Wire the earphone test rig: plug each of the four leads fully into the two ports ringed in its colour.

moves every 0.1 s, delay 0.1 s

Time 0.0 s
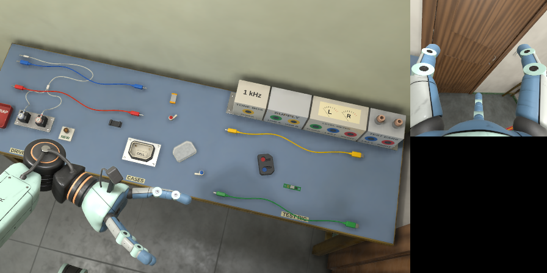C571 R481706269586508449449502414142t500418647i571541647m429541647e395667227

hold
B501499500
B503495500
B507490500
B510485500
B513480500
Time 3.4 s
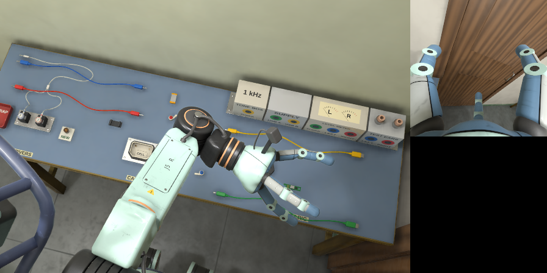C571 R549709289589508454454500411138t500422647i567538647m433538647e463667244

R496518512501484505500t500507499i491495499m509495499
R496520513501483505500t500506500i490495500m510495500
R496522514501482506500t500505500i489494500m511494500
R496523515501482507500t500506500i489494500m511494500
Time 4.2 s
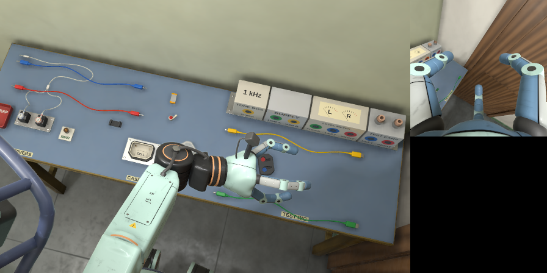C571 R546728303597525501502497400087t500442646i542525647m458525647e459668232

R495528520500484510500t500509500i490494500m510494500
R495529521500485511500t500511500i490494500m510494500
R496531522499485512500t500512500i491495500m509495500
R496531522499485512500t500512500i496497500m504497500
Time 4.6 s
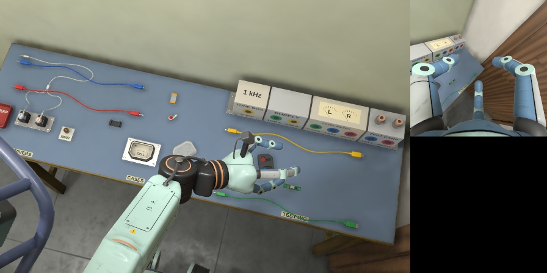C571 R543741312589539523526499403062t500454646i531518647m469518647e457668232

R495530522499486513500t500512500i496498500m504498500
R495530522499486514500t500502500i498499500m502499500
R496530522499487514500t500506498i488493496m512493496
R496530522498488514500t500505500i499500500m501500500
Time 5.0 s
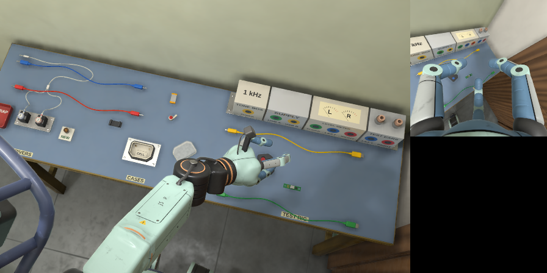C571 R540755322573556540546504411044t500467647i525514647m475514647e458667238

R496529522498488515500t500509498i491495496m509495496
R497529521499488515500t500501501i505503502m495503502
R497529521499489515500t500500501
R496528520499489515500
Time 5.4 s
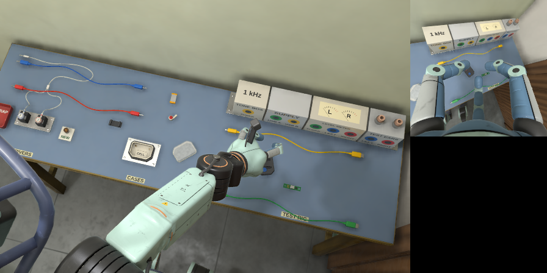C571 R538768332551570549559513420030t500474645i518511644m482511644e464668250

R496527520499489516500
R497526520499489516500
R497527519498489515500
R497526518499490515500
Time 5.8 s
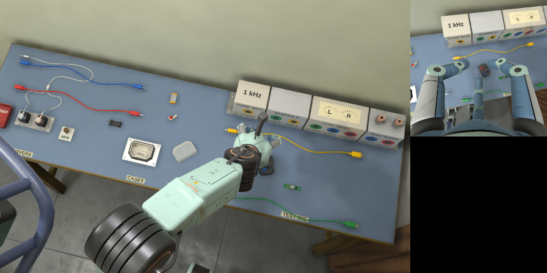C571 R536781341524581554566527430039t500472647i524514647m476514647e475671262

R497526518499490516500
R497526518499490515500
R497526518499489515500
R496526517499489515500
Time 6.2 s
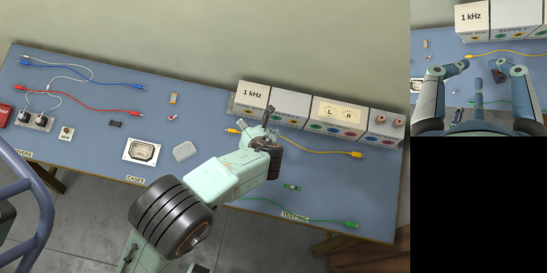C571 R533793349497584553569541440040t500472647i524514647m476514647e489679275

R497527516499489515500
R497527516500489515500
R497528515500489514500
R496528513499489514500
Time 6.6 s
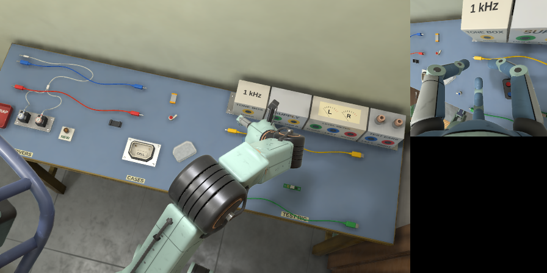C571 R531804356469581549567555451040t500472647i524514647m476514647e503691286

R495527511499489513500
R496525508499490512500
R496522505499493509500
R497517503500495506500
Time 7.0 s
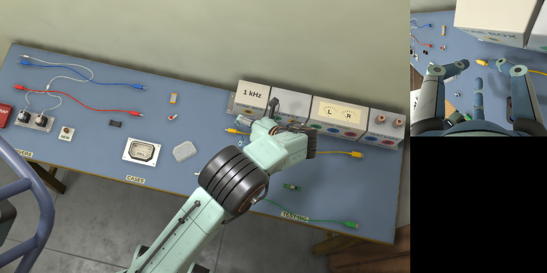C571 R529816361446574540562567460040t500472647i524514647m476514647e515708296

R498509501
R499503500500500501500
hold
hold
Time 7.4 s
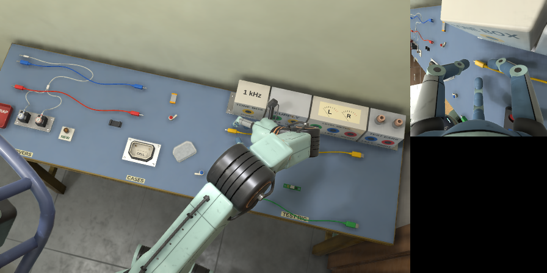C571 R527820361440571538560571463040t500472647i524514647m476514647e518714298

R496503502t500505500i495497500m505497500
R492507504500499500500
R490509505t500505500
R491509505t500505500i495497500m505497500
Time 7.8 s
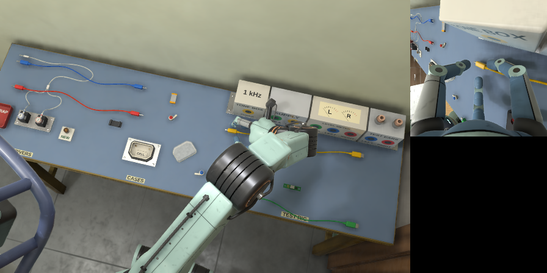C571 R526822362440570537560571463033t500476647i521512647m479512647e517715299

R493509503t500505500i495497500m505497500
R495508502t500505500i495497500m505497500
R498506501t500505500i495497500m505497500
R499504501t500505500i495497500m505497500
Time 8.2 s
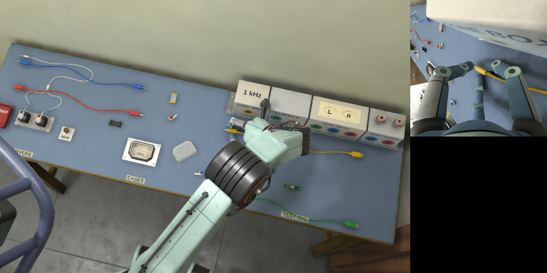C571 R523825364440570537560571463022t500481647i517510647m483510647e517717301

R499504501t500505500i495498500m505498500
R499503500500499500500t500505500i499501500m501501500
R499503500t500505500
Rt500505500
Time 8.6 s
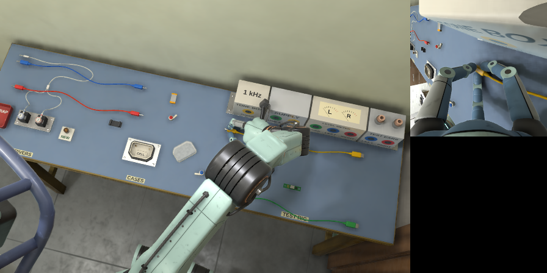C571 R522826364440571537560571463011t500487647i513505647m487505647e517718302

Rt500505500
Rt500505497i492498497m508498497
Rt500513491i480491488m520491488
Rt500521485i471485478m529485478
Rt500523484i470485476m530485476
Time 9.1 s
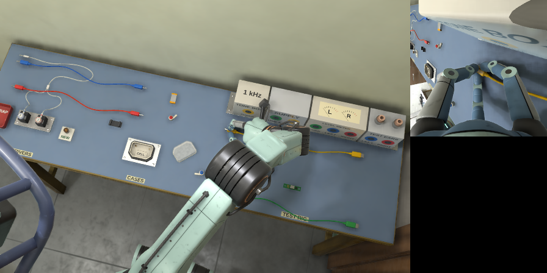C571 R522827364439570537560571464006t500492646i512504646m488504646e517718302

R500500500t500521486i471487478
R501497501500501499500i472488479m531487477
R502492501501504500500
R503487500502507501500m531487476
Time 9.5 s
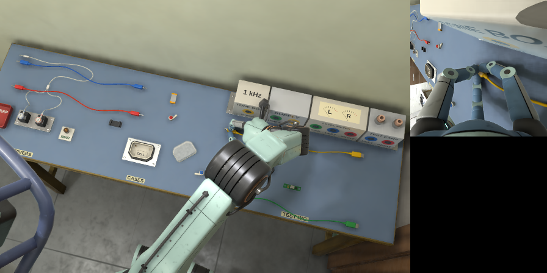C571 R522826364440571537560571463003t500495644i510503645m488503645e517717302

R503485499503511502500
R503486499504514504500
R503486499505516505500t500517489m532488476
R502486500504517504500
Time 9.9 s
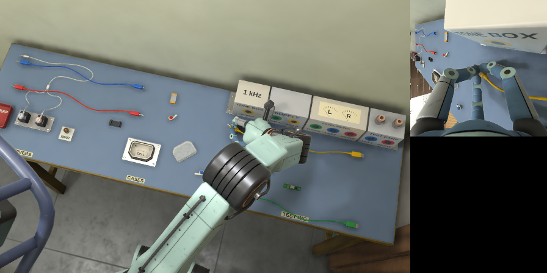C571 R524820364444567549552574458002t500495644i510504645m488503645e516711298

R503485500503517503500
R503485500503517503500
R504485500504517503500
R504486500503517503500
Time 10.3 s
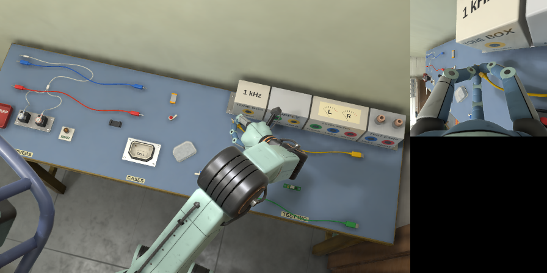C571 R525813365456561566535579451002t500495644i510504645m488503645e513704294

R505486501503517502500m533488475
R506485501503517501500
R507485498502517501500
R506487494501517502500
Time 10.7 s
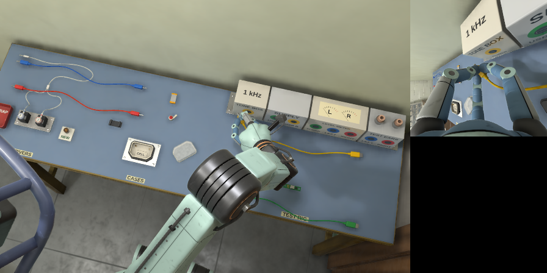C571 R528807366473556578519583447002t500495644i510504645m488503645e508697290

R506491490501518502500
R505496488500517503500
R501503488498517504500t499516489i472487478m534489474
R496510489496517504500
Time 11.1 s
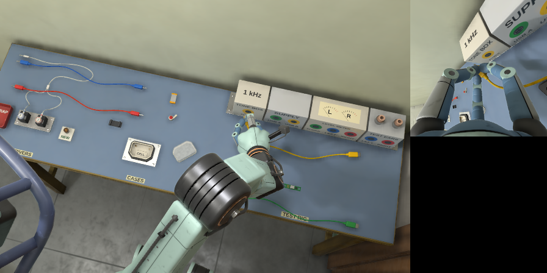C571 R531803363491555583505584446002t500495644i510504645m488503645e503691286

R493516495496517504500
R492520502496516505500
R496520508496515504500
R500516512497514502500
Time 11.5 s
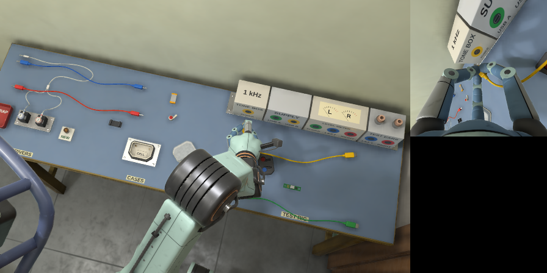C571 R530809360509559580482580443002t500495644i510504645m488503645e500691289

R501513513498510501500
R501510511499506501500t499516490i471488478
R501505506
R501502502500501500500
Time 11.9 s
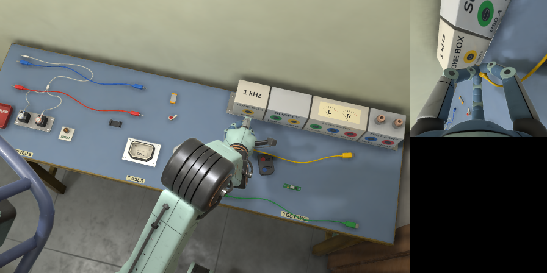C571 R530815365520562576471578444002t500495644i510504645m488503645e498695295

Rt499515490m535490473
hold
hold
R502500503
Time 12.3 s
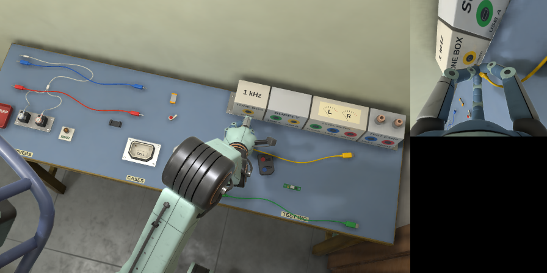C571 R531816365520562576471578444002t500495644i510504645m488504645e498695296

R504500507501500500500t499515491m534490474
R504500509502500499500t499514491
R503499509
R502500508
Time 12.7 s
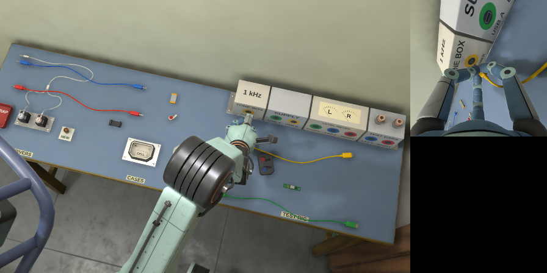C571 R532816368521561576471579445002t500495644i510504645m488504646e498696297

R502500508
R502500509t499514491m535490473
R503500512t499514491
R503501515t499513492
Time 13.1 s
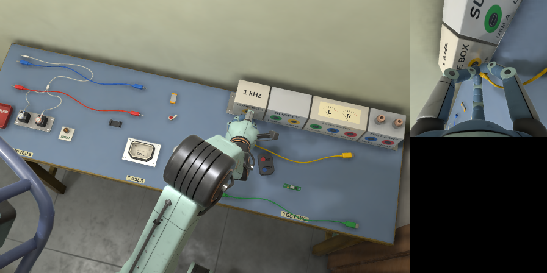C571 R533816370521561576471579445002t500496644i510505645m489505645e498697297

R503502516t500517488i472485478m529484477
R503502516
hold
hold
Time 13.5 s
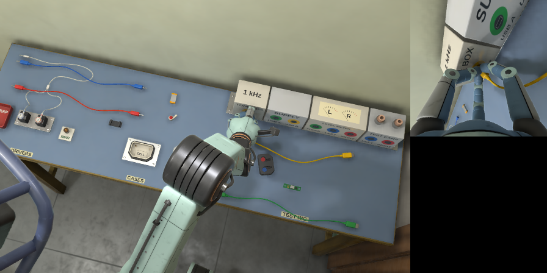C571 R533815372521561576471578445001t500498642i511505645m489506645e498698298

R501502505t500511492i478488485m523487484
R500500500t500504498i492496496m508495496
R500499499t500499500i501501500m499501500
R500496499t500497500i502502500m498502500
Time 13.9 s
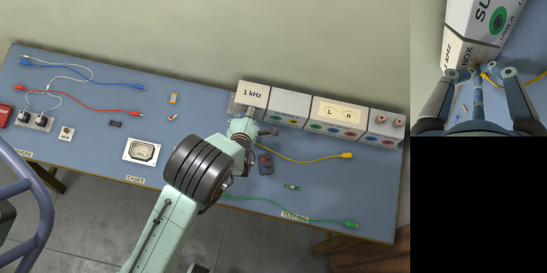C571 R533815372521561576472579445003t500497643i512505645m488506646e498697298

R499487495500502502500t500495500i504503500m497503500
R501476490499503505500t500480503i513509500m487508500
R510470483497507507500t500480503m488507500
R523470478495511509500t500483503i508505501m492505501
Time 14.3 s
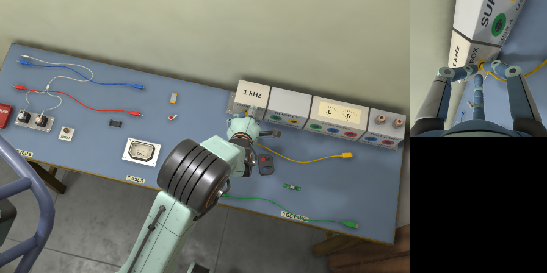C571 R533810370521562576468577446015t500490643i516508645m484509646e496692294

R533480479493513508500
R542490481492515506500t500496501i500500501
R544497483492516505500
R544499484492517504500
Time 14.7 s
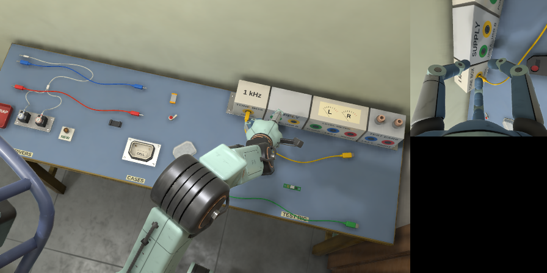C571 R549801360527572564447566447039t500473646i524514646m476514647e494686284

R543500485493517501500
R543502486494517499500
R542503487494518499500
R541503488495518497500
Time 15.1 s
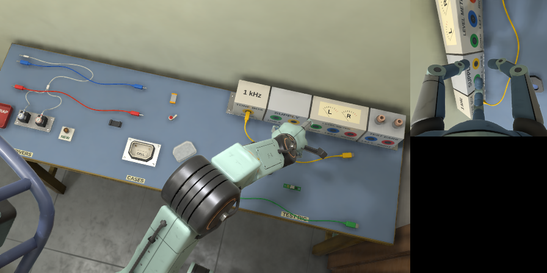C571 R568802352540579548433560456039t500473647i524514647m476514647e499687284

R538504489496516496500
R536505490497516495500
R537508490497516493500
R538512491498516492500
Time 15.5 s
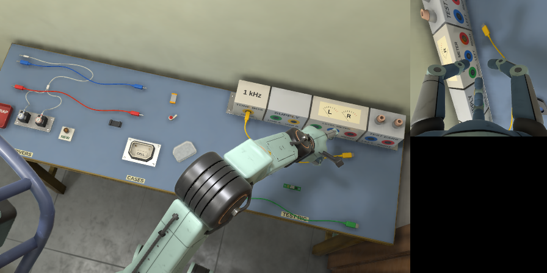C571 R585805347553579531427561470039t500473647i524514647m476514647e504692288

R533520494499515492500
R525528497499513492500
R516529500500509493500
R509524502500505495500
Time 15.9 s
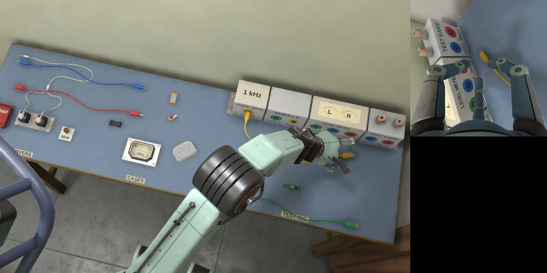C571 R599814344567572517429569484039t500473647i524514647m476514647e511703294

R503515502500503497500
R500506501
hold
hold
